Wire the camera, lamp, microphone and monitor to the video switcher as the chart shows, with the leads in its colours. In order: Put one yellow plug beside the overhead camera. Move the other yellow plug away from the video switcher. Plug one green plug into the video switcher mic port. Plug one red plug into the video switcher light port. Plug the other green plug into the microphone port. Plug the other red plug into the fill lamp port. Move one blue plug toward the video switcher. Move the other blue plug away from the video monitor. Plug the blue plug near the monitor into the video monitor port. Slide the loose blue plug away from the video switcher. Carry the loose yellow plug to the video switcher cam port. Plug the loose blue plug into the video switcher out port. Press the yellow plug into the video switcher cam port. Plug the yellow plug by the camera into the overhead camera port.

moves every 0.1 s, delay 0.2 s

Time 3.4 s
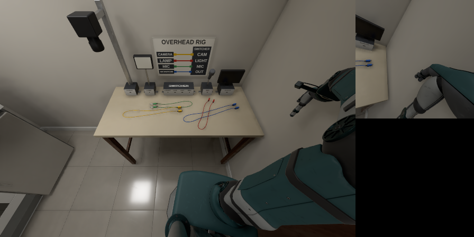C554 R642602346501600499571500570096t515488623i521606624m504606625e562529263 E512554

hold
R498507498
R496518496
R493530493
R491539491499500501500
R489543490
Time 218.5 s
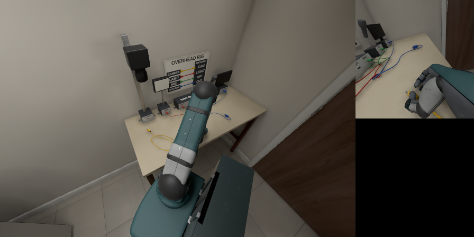C546 R544687404468560574595521524007t519531606i518563608m506543574e529564347 E441547

R495505500t496498502
R496505500499499500500
R497505500t497501500
R497503500500499500500t501502499
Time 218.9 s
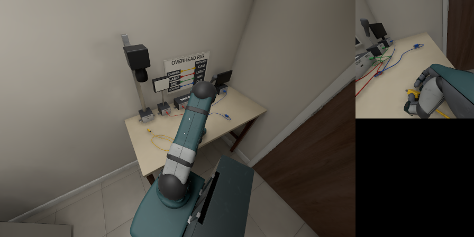C546 R541688404467560573594521525011t516528608i518563608m506543574e528565348 E441547

R497503500
Rt502502499
Rt501502499
hold
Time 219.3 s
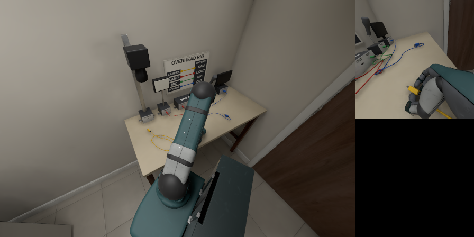C546 R541689404467560572594520526009t517529607i518563608m506543574e528566349 E441547

hold
Rm500501501
hold
hold
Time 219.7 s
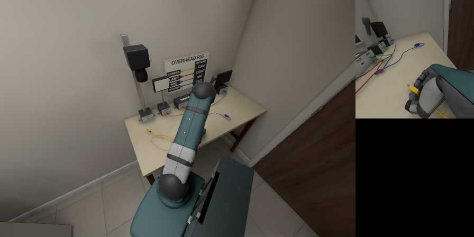C546 R541689404467561572594520526008t518531606i518563608m506543574e528566349 E441547

R500501499498497496500
R500500498495493491500m501501501
R495500498494490490500
R489500497494489491500
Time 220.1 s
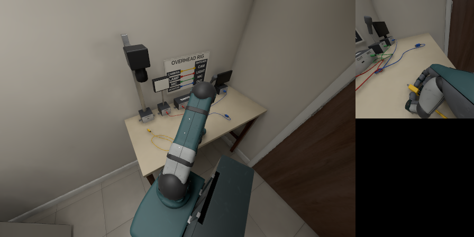C546 R541689403468565568594515530008t518531606i518563608m506544575e528565348 E441547

R485500497495490493500
R483500498496492495500m499500500
R481500498498494498500
R482499498500496500500
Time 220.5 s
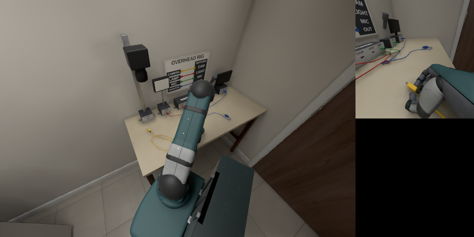C546 R536690401466574558590507543008t518531606i518563608m507544575e525563348 E441547

R489496499500499502500
R497493500500503504500
R501491501500505506500
R502491501499506507500
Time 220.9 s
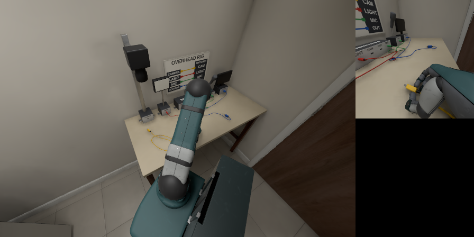C546 R531688401464573558589510544008t518531606i518563608m506544575e523562347 E441547

hold
R501498500
hold
hold
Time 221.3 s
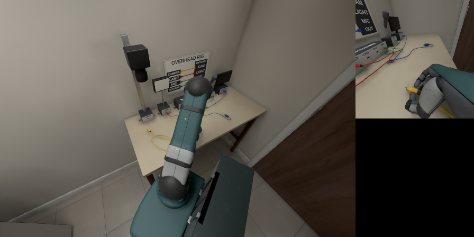C546 R532686401462571559591516539008t518531606i518563608m506544575e522559345 E441547

hold
R511500507503505503500
R521501512504510506500
R521503510503508505500
R515504506501505503500
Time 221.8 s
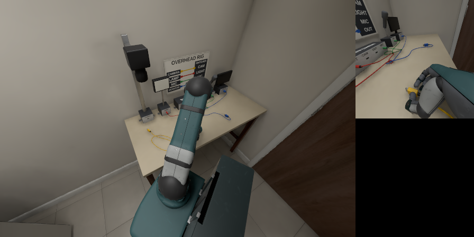C546 R535686403463569563592517535008t518531606i518563608m506544575e524560345 E441547

R508505502
R503505500
R499503498
R496501498500499500500
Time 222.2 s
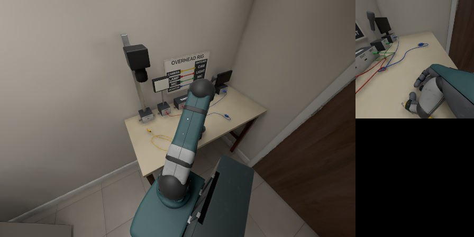C546 R540687406465566566593521529008t518531606i518563608m506544575e526562347 E441547

R493500497
R493500498500499500500t499499500
R493500498500498500500
R493500498
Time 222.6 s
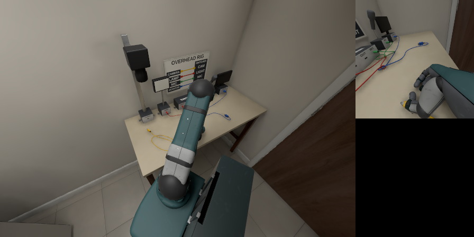C546 R538688405464566565593521530008t518531606i518563608m506544575e525562347 E441547

R493500498500498500500
R493501498t499499501
R493502498500498499500
R493502498501497498500
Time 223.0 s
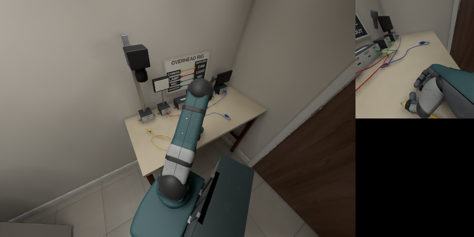C546 R535688404463567565592521532008t518531606i518563608m506544575e524562347 E441547

R493503498501497497500
R494504499502496496500t498498501
R496504499502496495500
R497505499501497496500t496496502
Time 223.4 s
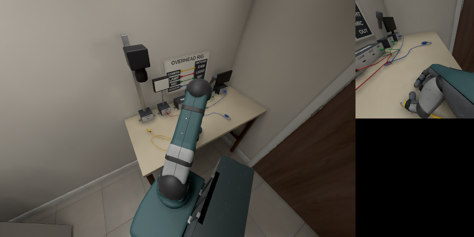C546 R532688403462567564591516537006t520533605i518563608m506544575e523563348 E441547

R498506499501498497500
Rt495494503
Rt494493504
Rt493492504
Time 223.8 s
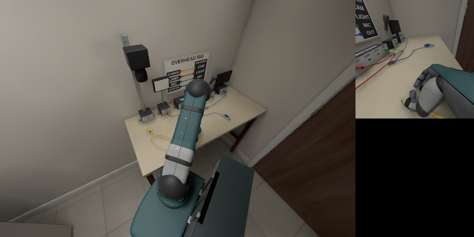C546 R531688403463567564591512540005t521534604i518563608m506544575e522564349 E441547

hold
Rt492492504
Rt491492504
hold
R501506499t490492504
R500504498
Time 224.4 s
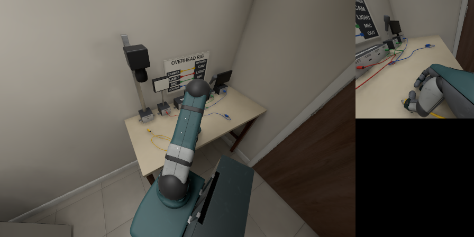C546 R531688403463567564591513540007t520532605i518563608m506544575e522563349 E441547

R500502498t490491503
R499501497
R496500495500499499500
R492500493500498499500t493494501
